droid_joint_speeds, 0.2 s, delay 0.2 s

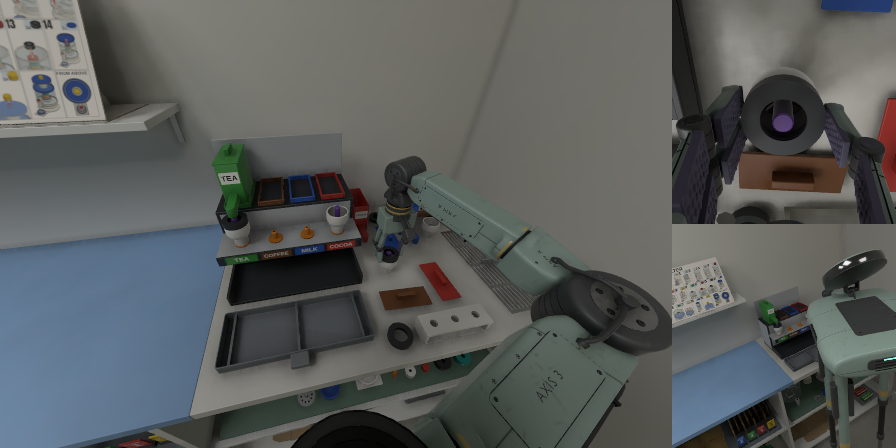R joints 53 97 -81 100 -81 98 -157, 730 -24 80, 0 0 -100, 43 -90 0, 57. Torso joints 605. Base. Head 13 38. Camera 240 20 547, 77 18 -62, 23 -97 0

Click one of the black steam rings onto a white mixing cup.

[-0.01, 0.06, 0.07, -0.03, 0.07, 0.06, -0.01, 0.60, 0.000, 0.000, 0.000, 0.00, 0.00, 0.00]
